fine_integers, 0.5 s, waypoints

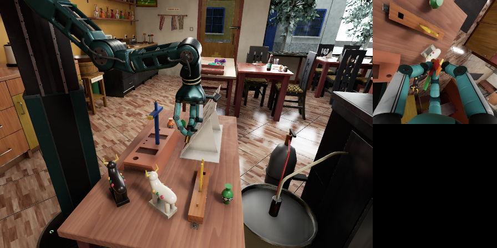R 488 349 249, 32 -28 -91, 60 -68 42, 2, tips 0 -13 152, 7 4 151, -5 3 151. Base. Camera 980 38 558, -76 48 -44, 52 86 3
48814,34910,24938,25554,9905,2835,221,0,-1332,15169,747,431,15119,-544,314,15101,0,0,0

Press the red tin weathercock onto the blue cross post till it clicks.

47134,35946,22231,20894,17525,4432,0,0,-620,14850,-244,-63,14501,368,-193,14493,-20,0,0
